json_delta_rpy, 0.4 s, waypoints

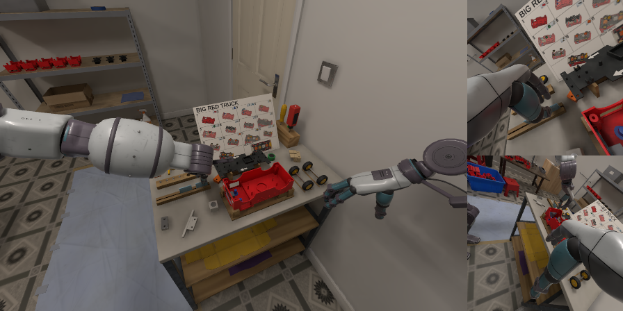R 533 -361 160, 0 0 -100, 29 96 0, 119, tips 21 -14 152, 30 130 154, 6 130 154. L 726 147 82, 7 3 -100, -91 -42 -7, 18, tips 22 -39 153, 33 -77 155, 9 -77 154. Base. Camera 194 2 663, 76 2 -66, 2 -100 0

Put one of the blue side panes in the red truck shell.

{"right": {"rotation": {"roll": 0.0, "pitch": -0.1, "yaw": 0.0}, "thumb": {"thumb_x": -0.1, "thumb_y": 0.2, "thumb_z": 0.1}, "index": {"index_x": 0.1, "index_y": -0.2, "index_z": 0.1}, "middle": {"middle_x": -0.1, "middle_y": -0.2, "middle_z": 0.1}}, "left": {"position": {"x": -0.1, "y": -2.0, "z": -32.5}, "rotation": {"roll": 0.0, "pitch": 0.5, "yaw": 0.0}, "thumb": {"thumb_x": -0.1, "thumb_y": 0.0, "thumb_z": 0.0}, "index": {"index_x": 0.0, "index_y": 0.1, "index_z": 0.0}, "middle": {"middle_x": 0.0, "middle_y": 0.1, "middle_z": 0.0}}, "base": {"forward": -0.1, "left": -0.1, "turn_left": 0.0}}
